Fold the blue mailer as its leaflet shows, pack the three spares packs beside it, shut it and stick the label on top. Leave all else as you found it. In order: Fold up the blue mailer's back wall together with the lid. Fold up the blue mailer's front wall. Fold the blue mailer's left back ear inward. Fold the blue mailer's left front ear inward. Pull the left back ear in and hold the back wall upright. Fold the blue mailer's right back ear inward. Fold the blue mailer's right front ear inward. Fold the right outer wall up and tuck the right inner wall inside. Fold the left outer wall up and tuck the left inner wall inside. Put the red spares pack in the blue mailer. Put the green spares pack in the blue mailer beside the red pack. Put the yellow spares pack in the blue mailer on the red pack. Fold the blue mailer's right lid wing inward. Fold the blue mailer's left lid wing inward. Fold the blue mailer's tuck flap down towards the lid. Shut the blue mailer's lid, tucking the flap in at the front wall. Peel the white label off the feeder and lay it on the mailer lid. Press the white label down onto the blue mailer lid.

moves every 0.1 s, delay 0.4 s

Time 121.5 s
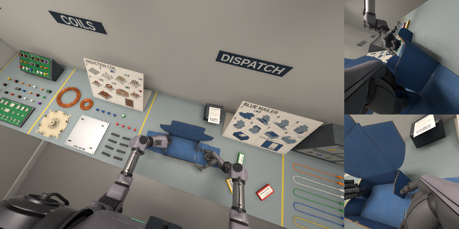C568 R548715261411544484504542591072t515487623i526605625m505544574r489540566l473537560e562650179 L491723291534583544407522530000t514458623i521447625m505445624r488457556l472460551e439652210

R497496493514497489500t499512501i499490495
R496496493515497489500i499489490
R496496493515497490500t500505499i500490486
R496497493515497490500t500502496i500497493
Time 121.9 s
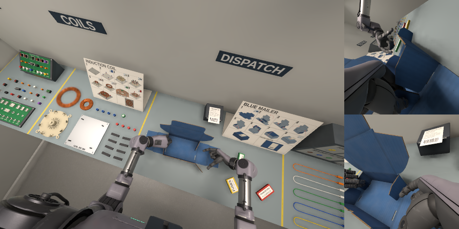C568 R554712261422559479497531595059t515494624i525593626m505544574r489540566l473537560e564650177 L491723291534583544407522530000t515458623i521447625m505445624r488457556l472460551e439652210

R496497493515498490500t500505492i500497493
R496497492515498489500t500508488i500498497
R496497492515497489500t501509486i500497497
R496498492515497490500t501506497i500497499
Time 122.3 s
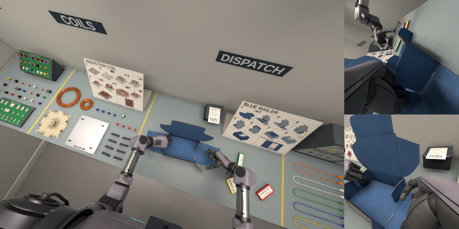C568 R552711259435575492496507600042t515505624i524580613m505544574r489540566l473537560e560648167 L491723292534583544407522530000t515458623i521447625m505445624r488457556l472460551e439652210

R496498493515497490500t500508502i499490497m500500498r500500498l500500498
R496498492515497490500t500501497i500501500m500499500r500501500l500500499
R496498492515498490500t500503497i500498500
R497498492515498489500t500498494i501505501m500500501r500500501l500500501
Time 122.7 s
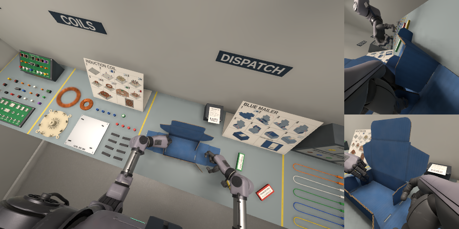C568 R551710256446584506492488599031t516514611i524577610m505544574r489540566l473537560e556645158 L491723292534583544407522530000t515458623i521447625m505445624r488457556l472460551e439652210

R496498492515497489500
R496498492515497489500
R496499492515497490500
R496499492515497490500
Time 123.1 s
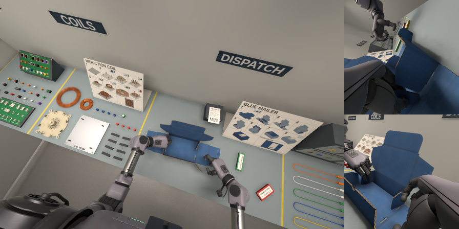C568 R550709254461588525484466593027t516517609i523575609m505543574r489540566l473537559e553642150 L491723292534583544407522530000t515458623i521447625m505445624r488457556l472460551e439652210

R496500492515497490500
R496500492515497489500
R496501492514497490500
R489510489511497492500
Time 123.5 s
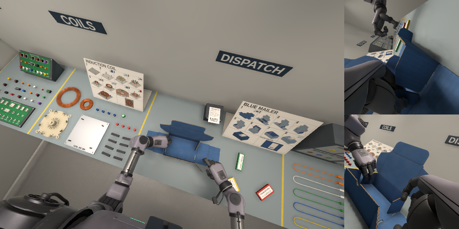C568 R549708252471587541475452584029t516516608i524576609m505544574r489540566l473538559e553638144 L491723292534583544407522530000t515458623i521447625m505445624r488457556l472460551e439652210

R482519488507498495500
R477525496504499498500
R480525505
R488515506
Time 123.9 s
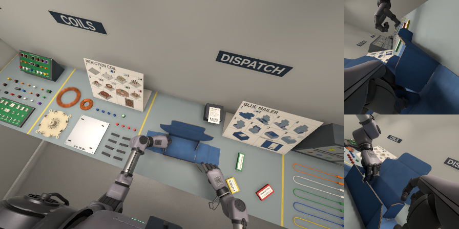C568 R547710248482580557464441572029t516516608i524576609m505544574r489540566l473538559e556635142 L491723292534583544407522530000t515458623i521447625m505445624r488457556l472460551e439652210

hold
R500501499
hold
R501500501500499500500
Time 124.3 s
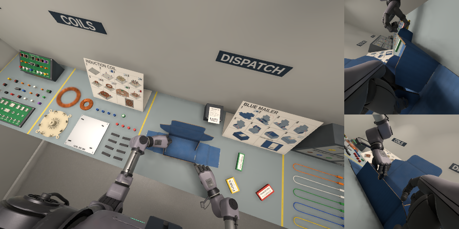C568 R539718249483578560463439570029t516516608i524576609m505544574r489540566l473538559e548640147 L491723292534583544407522530000t515458623i521447625m505445624r488457556l472460551e439652210

R508499507500493500500
R516497514500486500500
R517497519499482501500
R512498520499481501500
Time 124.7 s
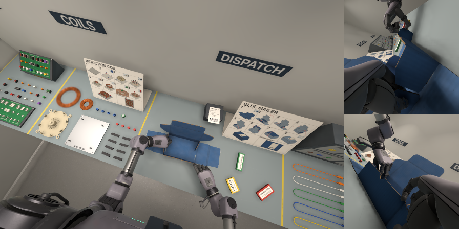C568 R539719249482578559462439569029t516516608i524576609m505544574r489540566l473538559e548640147 L491723292534583544407522530000t515458623i521447625m505445624r488457556l472460551e439652210

R506498519498482501500
R502498518497482501500t499500501
R498499517497482501500
R495499517497482501500
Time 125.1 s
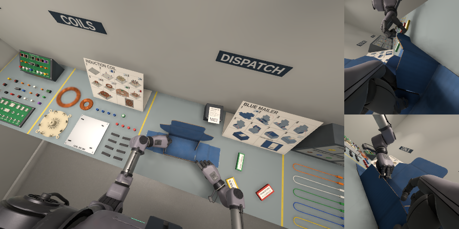C568 R544718256468579553447439559029t516516608i524576609m505544574r489540566l473538559e558644157 L491723292534583544407522530000t515458623i521447625m505445624r488457556l472460551e439652210

R492499516497482501500
R489499515497482501500
R487499513496483501500
R484499512496483501500
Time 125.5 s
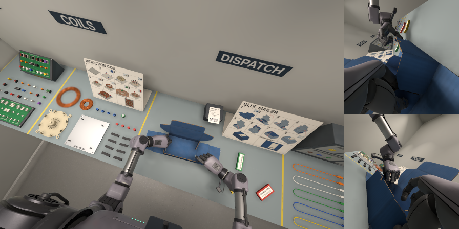C568 R543717263455580540434440546030t515515609i524576609m505544574r489540566l473538559e561649172 L491723292534583544407522530000t515458623i521447625m505445624r488457556l472460551e439652210

R480499510495482501500t500501499
R476499507494483500500
R471500502492484499500
R467502497490485499500
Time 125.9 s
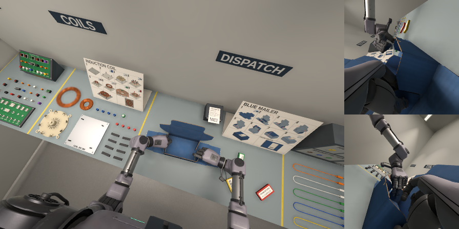C568 R538717268445581523425441530030t515515609i524576609m505544574r489540566l473538559e559652188 L491723292534583544407522530000t515458623i521447625m505445624r488457556l472460551e439652210

R467503489489487499500
R471502484491489498500t501501500
R483502487495493499500
R493501495
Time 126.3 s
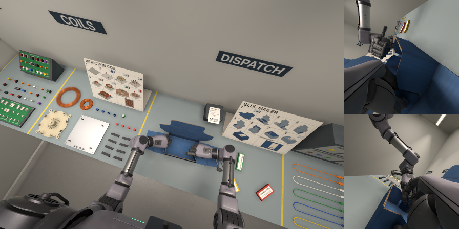C568 R526717268443582500419444518029t515516608i524576609m505544574r489540566l473538559e550652202 L491723292534583544407522530000t515458623i521447625m505445624r488457556l472460551e439652210

R500500500499500500500
hold
R500500499
hold
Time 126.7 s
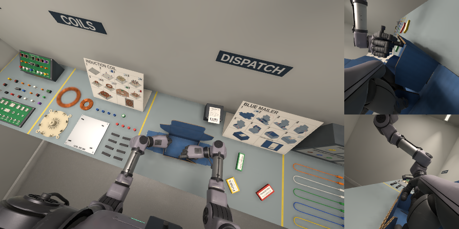C568 R518718264445582487417446514029t515516608i524576609m505544574r489540566l473538559e543652204 L492723292534583544407522530000t515458623i521447625m505445624r488457556l472460551e439652210

R502500500501501500500t501500500
R514499508505506501500
R527498515508511501500t500499500
R533498512510514501500
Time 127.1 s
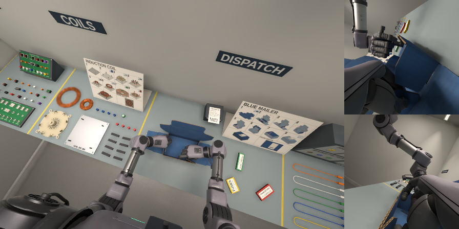C568 R518718264445582487417447514029t516516608i524576609m505544574r489540566l473538559e543652204 L491723292534583544407522530000t515458623i521447625m505445624r488457556l472460551e439652210

R532498504510515501500
R529498496509516501500
R525495493507516500500
R522492492504515499500
